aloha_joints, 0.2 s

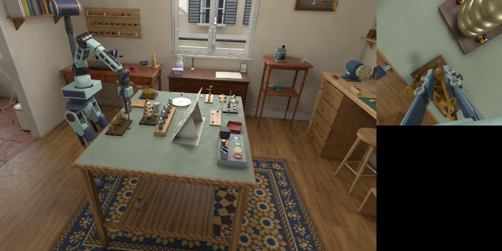R joints 44 39 25 96 -20 50 -85, 505 -224 115, 1 1 -100, 96 -28 0, 22. Torso joints 421. Base. Camera 1183 -1716 890, -12 86 -50, 99 15 2
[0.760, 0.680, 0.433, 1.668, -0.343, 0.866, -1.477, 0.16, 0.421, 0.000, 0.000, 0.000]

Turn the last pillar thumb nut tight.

[0.678, 0.662, 0.318, 1.664, -0.251, 0.858, -1.089, 0.09, 0.421, 0.000, 0.000, 0.000]
